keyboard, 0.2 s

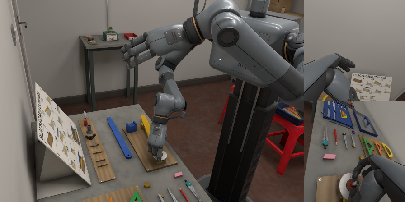R 71 739 858, 3 99 14, -27 14 -95, 12, tips 17 26 108, 26 65 110, 6 44 68, -13 41 61. L -5 233 690, -42 64 65, 83 -2 55, 96, tips 17 13 122, 29 -106 124, 6 -107 125, -18 -107 121. Camera 791, 3 49 87, 100 -6 0

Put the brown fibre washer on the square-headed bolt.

R> r9 z7 thumb 0 -5 0 index 1 6 -1 middle 0 0 4 ring 0 0 2
